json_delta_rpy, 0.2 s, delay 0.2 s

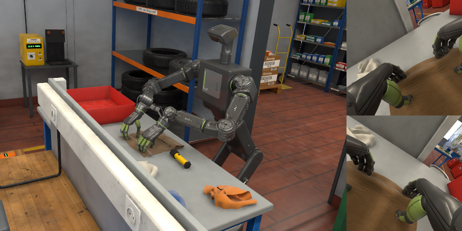R 564 -70 866, 1 17 -98, 100 6 2, 51, tips 15 16 124, 21 80 126, 4 83 125, -12 80 122, -27 82 109. L 552 75 866, 2 -17 -98, -100 -5 -2, 51, tips 15 -16 124, 21 -79 125, 4 -85 125, -12 -80 122, -28 -83 109. Base. Camera 1341 1493 1670, -52 -78 -36, -85 53 8

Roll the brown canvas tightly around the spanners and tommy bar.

{"right": {"position": {"x": -1.5, "y": -0.1, "z": 0.1}, "rotation": {"roll": -0.1, "pitch": -0.1, "yaw": 0.0}, "grip": 0.44, "thumb": {"thumb_x": 0.1, "thumb_y": 2.0, "thumb_z": 0.0}, "index": {"index_x": 0.0, "index_y": -1.1, "index_z": 0.0}, "middle": {"middle_x": -0.4, "middle_y": -1.3, "middle_z": -0.3}, "ring": {"ring_x": 0.0, "ring_y": -1.2, "ring_z": 0.0}, "little": {"little_x": 0.0, "little_y": -1.2, "little_z": 0.0}}, "left": {"position": {"x": -1.7, "y": -0.6, "z": 0.4}, "grip": 0.44, "thumb": {"thumb_x": 0.0, "thumb_y": -2.1, "thumb_z": 0.0}, "index": {"index_x": 0.0, "index_y": 2.0, "index_z": 0.0}, "middle": {"middle_x": 0.3, "middle_y": 2.5, "middle_z": 0.0}, "ring": {"ring_x": 0.0, "ring_y": 1.2, "ring_z": 0.0}, "little": {"little_x": -0.1, "little_y": 2.1, "little_z": 0.0}}}
